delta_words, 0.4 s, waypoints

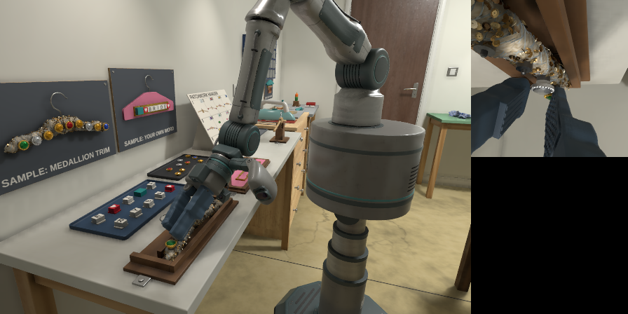R -112 294 478, -49 60 -63, 69 -17 -70, 21. Base. Camera 350, 0 29 96, 100 0 0

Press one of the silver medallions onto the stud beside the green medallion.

R up 8 tipaway 0 open 13 B500500500
